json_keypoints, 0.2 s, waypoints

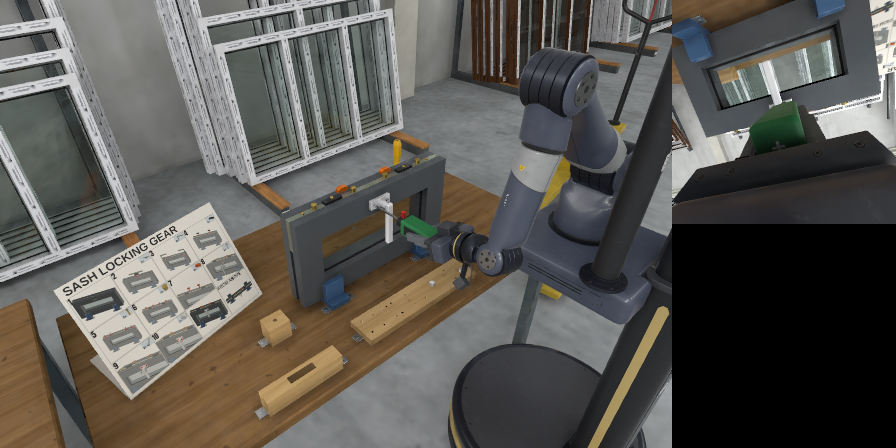R 285 341 994, 96 -2 -27, 2 100 -1, 42. Base. Camera -293 993 1629, 67 -48 -57, -61 -79 -6
{"arm": {"points": [169.3, 343.1, 1026.1, 284.4, 309.8, 994.3, 285.5, 371.5, 993.7]}, "base": [0.0, 0.0, 0.000]}

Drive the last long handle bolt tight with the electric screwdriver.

{"arm": {"points": [178.0, 343.5, 1026.7, 293.1, 315.0, 995.2, 294.2, 366.8, 994.8]}, "base": [-0.2, 0.0, 0.001]}
